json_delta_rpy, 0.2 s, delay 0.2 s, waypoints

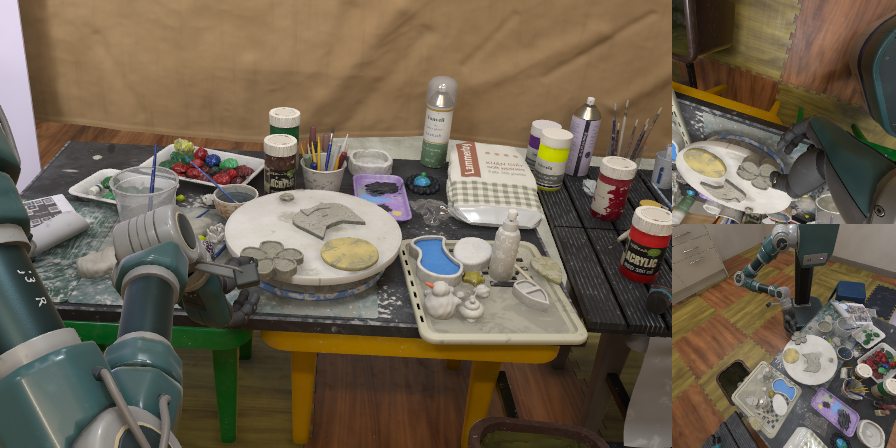R 414 -139 67, 91 36 -22, -21 -9 -97, 33, tips 15 23 124, 24 71 125, 6 70 126, -10 40 66, -21 39 60. Camera -65 -764 604, 63 61 -49, 72 -69 5

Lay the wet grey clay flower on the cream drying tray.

{"arm": {"position": {"x": 25.8, "y": 11.5, "z": -0.4}, "rotation": {"roll": 0.0, "pitch": 0.0, "yaw": -1.5}, "grip": 0.28, "thumb": {"thumb_x": 0.0, "thumb_y": 2.8, "thumb_z": -0.2}, "index": {"index_x": 0.0, "index_y": -1.5, "index_z": 0.0}, "middle": {"middle_x": 0.0, "middle_y": -2.2, "middle_z": -0.3}, "ring": {"ring_x": 0.1, "ring_y": -0.1, "ring_z": -0.9}, "little": {"little_x": 0.0, "little_y": 0.0, "little_z": -1.0}}}
